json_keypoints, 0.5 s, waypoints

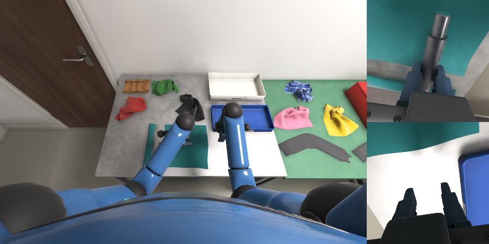R 454 -192 100, 0 0 -100, 100 -5 0, 40. L 417 40 88, 1 21 -98, -100 1 -1, 22. Base. Head 0 60. Camera 99 0 865, 50 0 -87, 0 -100 0
{"right": {"points": [454.8, -192.6, 220.1, 424.6, -190.6, 100.2, 484.4, -193.9, 100.0]}, "left": {"points": [415.7, 14.7, 205.4, 395.8, 40.4, 88.0, 437.4, 40.0, 88.3]}, "base": [0.0, 0.0, 0.000], "head": [-0.001, 1.050]}

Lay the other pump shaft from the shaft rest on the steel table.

{"right": {"points": [389.4, -197.3, 216.6, 359.4, -196.0, 96.7, 419.2, -197.9, 96.6]}, "left": {"points": [400.9, -31.6, 178.0, 391.2, -6.5, 60.7, 411.2, -7.0, 60.6]}, "base": [-0.1, 0.1, 0.000]}
